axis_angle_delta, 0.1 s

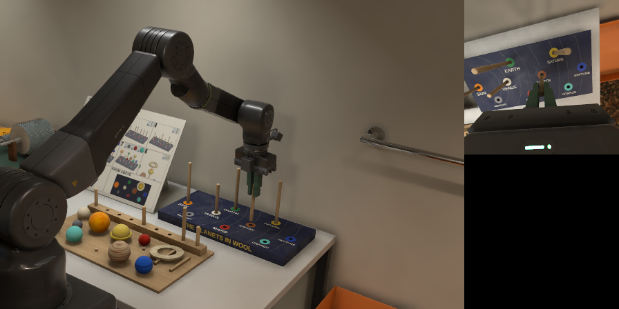R 759 -96 134, 8 -1 -100, -15 -99 -1, 9. Base. Camera -483 -713 731, 82 46 -34, 51 -86 7

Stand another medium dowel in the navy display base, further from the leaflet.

position: 0.0 0.0 -0.2; rotation: -0.37 -0.93 0.03 0.1; gripper: 0.0
base: 0.0 0.0 0.0
